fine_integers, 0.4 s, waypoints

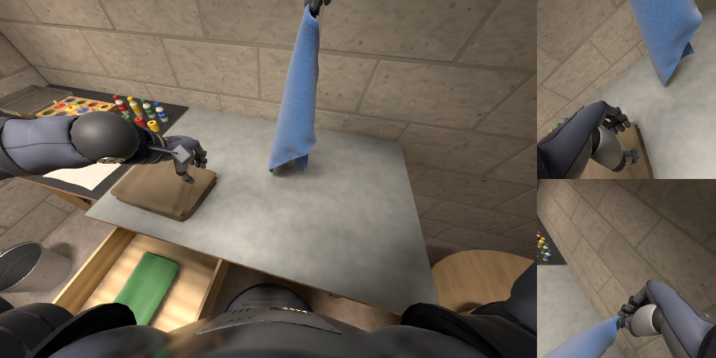R 560 -77 1311, 30 6 -95, 93 21 31, 0, tips 13 41 125, 21 51 126, 2 48 125, -13 47 122, -27 49 110. L 427 192 1002, 1 0 -100, -97 26 -1, 38, tips 15 -21 124, 21 -73 125, 4 -73 125, -13 -74 122, -27 -76 109. Base. Head 0 53. Camera 125 0 1367, 61 0 -80, 0 -100 0
55965,-7702,131053,18248,22800,3536,0,1349,4064,12465,2127,5066,12575,198,4807,12529,-1285,4712,12171,-2711,4897,10961,42731,19158,100230,-19082,24884,-39,3777,1481,-2053,12446,2086,-7334,12539,420,-7326,12527,-1294,-7415,12193,-2749,-7599,10883,0,0,0,2,9193

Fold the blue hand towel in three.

55444,-8034,131151,17674,23314,3614,0,1991,7493,10639,1880,2919,11590,464,3984,12026,-1285,4710,12173,-2703,4894,10961,43018,19222,100614,-19363,25025,-394,3767,1475,-1986,12456,2083,-7353,12564,418,-7307,12521,-1296,-7397,12189,-2743,-7584,10883,1,0,3,-15,9190
